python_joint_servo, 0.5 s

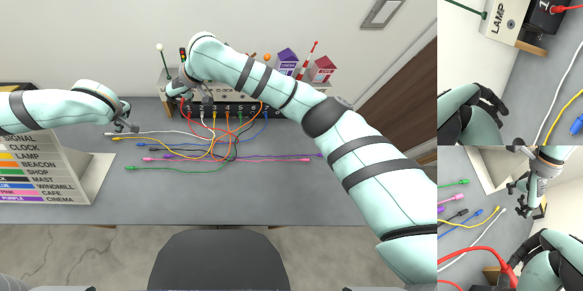R joints 89 21 -53 81 91 -77 -2, 553 124 176, 36 0 -93, 0 100 0, 4, tips 16 26 91, 16 46 91, 6 38 52. L joints 84 84 -76 127 78 -98 91, 502 320 133, 0 42 -91, -100 1 0, 22, tips 14 -15 90, 13 -64 92, 6 -37 62. Torso joints 195. Base. Head 0 46. Camera 169 2 501, 55 0 -83, 0 -100 0
right.servo_j([1.550, 0.369, -0.927, 1.406, 1.588, -1.336, -0.042])
right.gripper.move(0.004)
right.move_thumb(0.016, 0.026, 0.091)
right.move_index(0.016, 0.046, 0.091)
right.move_middle(0.006, 0.038, 0.052)
left.servo_j([1.462, 1.462, -1.325, 2.216, 1.360, -1.712, 1.595])
left.gripper.move(0.022)
left.move_thumb(0.014, -0.015, 0.090)
left.move_index(0.013, -0.064, 0.092)
left.move_middle(0.006, -0.037, 0.062)
torso.move(0.195)
base.move(0.000, 0.000, 0.000)
head.move(0.003, 0.798)

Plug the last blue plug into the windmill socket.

right.servo_j([1.525, 0.294, -0.912, 1.191, 1.577, -1.261, -0.246])
right.gripper.move(0.001)
right.move_thumb(0.017, 0.035, 0.086)
right.move_index(0.017, 0.040, 0.087)
left.servo_j([1.430, 1.446, -1.336, 2.209, 1.313, -1.696, 1.608])
left.gripper.move(0.023)
head.move(0.005, 0.796)
